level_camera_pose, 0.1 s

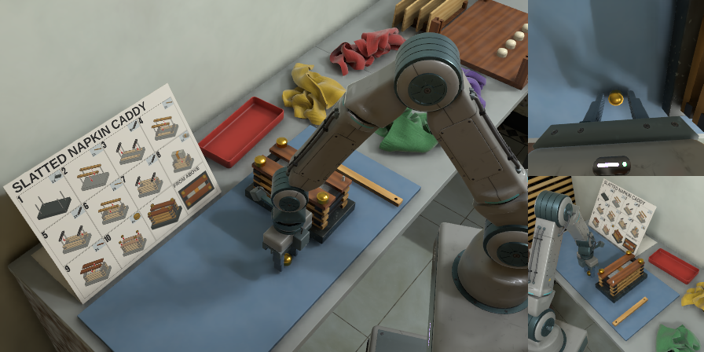R 46 1062 748, -1 100 -1, 63 1 78, 42. Base. Camera 1091, 0 73 68, 100 0 0
R512766437499600499563501578042 B500500500

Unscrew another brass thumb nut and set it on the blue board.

R512760437499600499573501568042
